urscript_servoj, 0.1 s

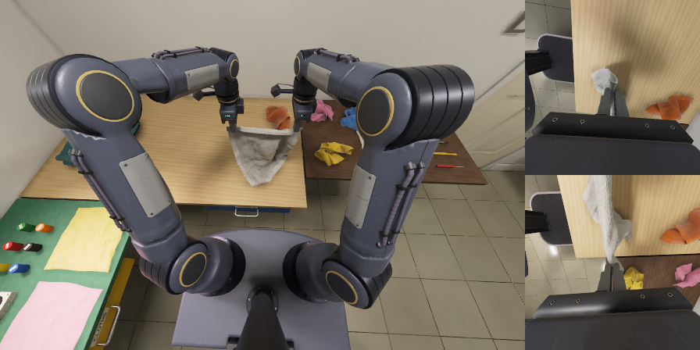R joints -36 40 -28 78 -2 71 101, 521 -97 1061, 0 0 -100, 100 6 0, 3. L joints -18 32 -2 83 -19 71 -64, 508 133 1061, 0 0 -100, 100 6 0, 6. Torso joints 548. Base. Head 3 60. Camera 40 4 1544, 49 3 -87, 5 -100 0
servoj([-0.6346, 0.6901, -0.4834, 1.3563, -0.0406, 1.2396, 1.7642]) # right
rq_move(248) # right
servoj([-0.3095, 0.5669, -0.0412, 1.4463, -0.3368, 1.2455, -1.1094]) # left
rq_move(241) # left
set_torso([0.548])
set_base([0.000, 0.000, 0.0000])
set_head([0.0513, 1.0524])

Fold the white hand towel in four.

servoj([-0.6562, 0.6777, -0.4977, 1.3835, -0.0361, 1.2309, 1.8208]) # right
rq_move(252) # right
servoj([-0.2962, 0.5788, -0.0300, 1.4239, -0.3417, 1.2556, -1.1663]) # left
rq_move(238) # left
set_base([0.000, 0.000, -0.0001])
set_head([0.0542, 1.0516])
